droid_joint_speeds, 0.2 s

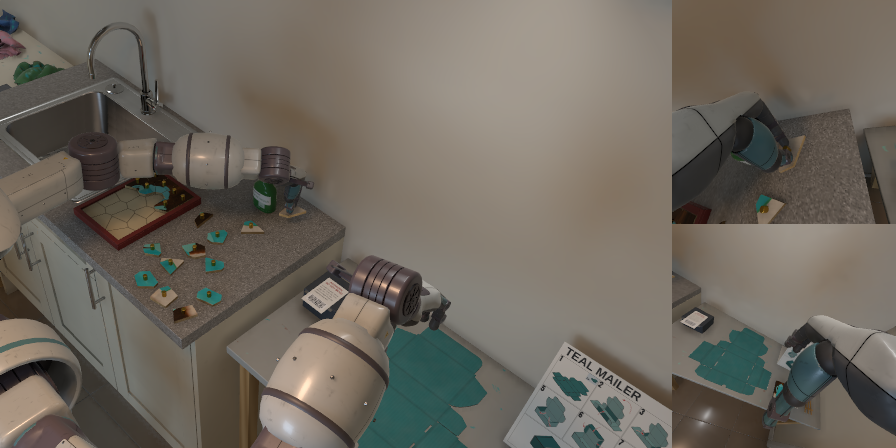R joints 29 105 18 100 101 -73 15, 606 -571 1355, 0 0 -100, 100 0 0, 119, tips 21 -14 152, 30 130 154, 6 130 155. L joints 106 20 -86 62 47 -78 76, 987 122 992, 1 1 -100, -86 -51 -1, 0, tips 21 -43 153, 24 -72 155, 9 -55 86. Torso joints 477. Base. Camera -73 -968 2286, 57 49 -66, 71 -70 10

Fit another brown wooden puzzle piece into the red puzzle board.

[0.00, 0.00, 0.00, 0.00, 0.00, 0.00, 0.00, 0.00, 0.000, 0.000, 0.000, 0.000, 0.000, 0.000, 0.000, 0.000, 0.000, -0.05, 0.56, 0.03, 0.73, 0.26, 0.58, -0.93, 1.00, 0.000, 0.000, 0.000, 0.000, 0.000, 0.000, 0.000, 0.000, 0.000, 0.000, 0.000, 0.000, 0.00]
